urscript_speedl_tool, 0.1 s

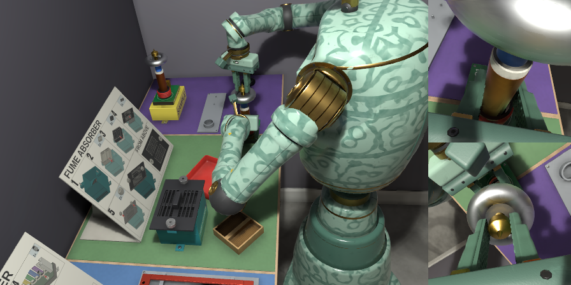R 3 709 1126, 0 100 -1, -86 1 50, 25. L 4 838 1129, 17 47 87, 98 0 -19, 31. Base. Camera 1750, -8 64 77, 99 13 0

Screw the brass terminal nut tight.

speedl(in_tool([0.000, 0.000, 0.000, -0.02, -0.03, 1.91]), a=5) # right
rq_move(218) # right
speedl(in_tool([0.000, 0.000, 0.000, 0.00, 0.00, 0.00]), a=5) # left
rq_move(208) # left
set_base([0.000, 0.000, 0.00])
